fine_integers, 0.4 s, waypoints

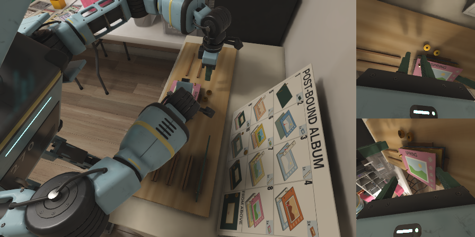R 489 273 911, -14 72 -68, -2 -69 -72, 100. L 562 413 905, -2 0 -100, -5 -100 0, 28. Camera 589 -180 1436, -15 56 -81, 98 21 -4
48874,27331,91128,-23252,-467,1759,9988,56241,41269,90480,-31362,783,265,2755

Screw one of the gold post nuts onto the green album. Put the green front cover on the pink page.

48701,25335,93587,-23205,-529,1609,7420,56429,34408,88759,-31317,794,165,2755
